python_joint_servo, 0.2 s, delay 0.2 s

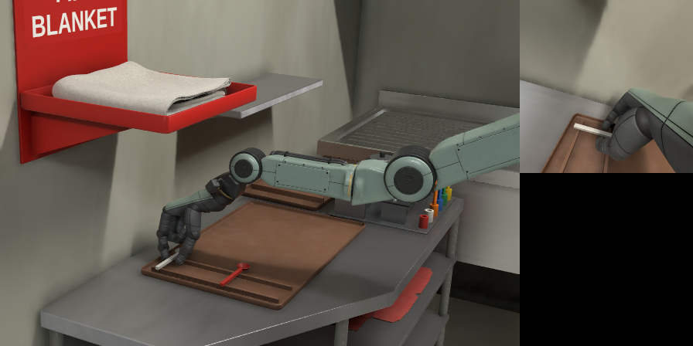R joints -71 55 36 6 -50 22, 307 817 25, -27 21 -94, 60 80 1, 9, tips 20 36 149, 21 76 150, 8 52 89, -13 49 80. Torso joints 545. Base. Camera -1286 713 716, 95 -5 -30, -3 -100 5
arm.servo_j([-1.235, 0.968, 0.633, 0.101, -0.878, 0.384])
arm.gripper.move(0.009)
arm.move_thumb(0.020, 0.036, 0.149)
arm.move_index(0.021, 0.076, 0.150)
arm.move_middle(0.008, 0.052, 0.089)
arm.move_ring(-0.013, 0.049, 0.080)
torso.move(0.545)
base.move(0.000, 0.000, 0.000)

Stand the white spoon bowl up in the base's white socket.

arm.gripper.move(0.001)
arm.move_thumb(0.019, 0.045, 0.149)
arm.move_index(0.022, 0.068, 0.150)
arm.move_ring(-0.013, 0.049, 0.079)
